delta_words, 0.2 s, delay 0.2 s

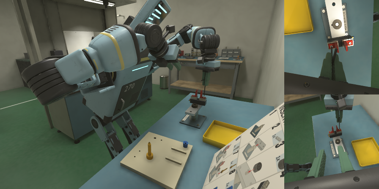R 134 108 621, 55 61 57, 75 -7 -65, 28. L 331 226 755, 1 100 1, -50 0 87, 3. Base. Camera 434, -1 34 94, 100 4 0

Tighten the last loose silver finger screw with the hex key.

R right 0 tipaway 0 L down 2 away 1 ccw 22 close 3 B500500500
